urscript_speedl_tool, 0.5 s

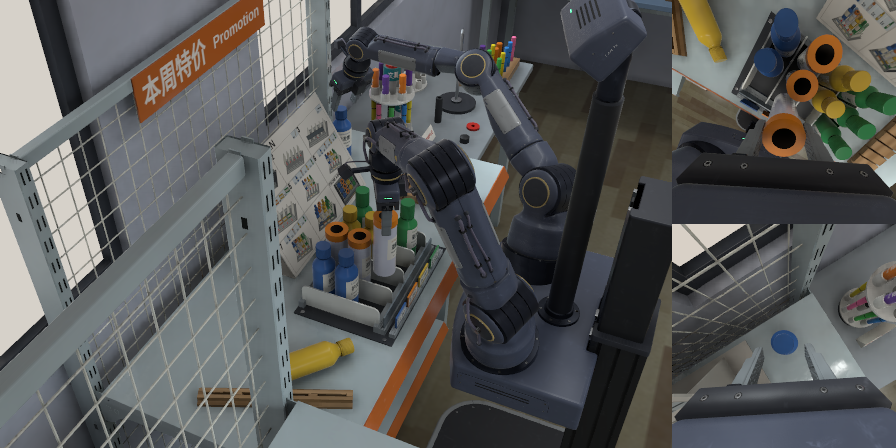R 1 1088 1858, -22 93 29, 80 0 61, 58. L 86 1055 1289, 0 100 0, -4 0 100, 52. Base. Camera 1278, -1 64 77, 100 2 0

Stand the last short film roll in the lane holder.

speedl(in_tool([0.000, 0.000, 0.091, 0.00, 0.00, 0.00]), a=5) # right
rq_move(120) # right
speedl(in_tool([0.006, -0.001, 0.131, 0.00, 0.00, 0.00]), a=5) # left
rq_move(158) # left
set_base([0.000, 0.000, 0.000])
